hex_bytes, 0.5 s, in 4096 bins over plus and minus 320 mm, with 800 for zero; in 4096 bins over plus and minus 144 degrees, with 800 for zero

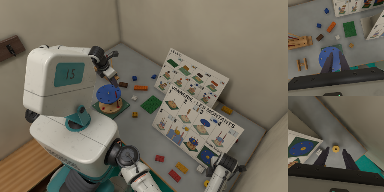R 317 985 269, 0 100 0, -14 0 -99, 56. L -170 807 758, 19 96 18, 68 0 -74, 24. Base. Camera 1812, 0 77 64, 100 0 0

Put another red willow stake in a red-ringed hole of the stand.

8008008008008008008F69A05028158477F8702CF0800800800
